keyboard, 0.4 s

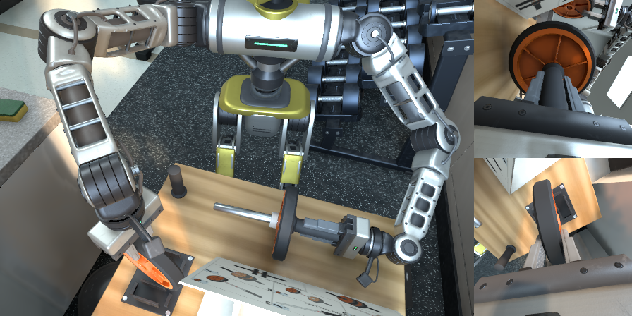R -171 566 248, -1 100 0, -55 0 -84, 28. L 169 664 336, -97 -1 24, 1 -100 2, 32. Base. Camera 763, 1 78 63, 100 -1 0

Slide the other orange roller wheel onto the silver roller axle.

R> d13 r1 w36 e17 x28 L> x10
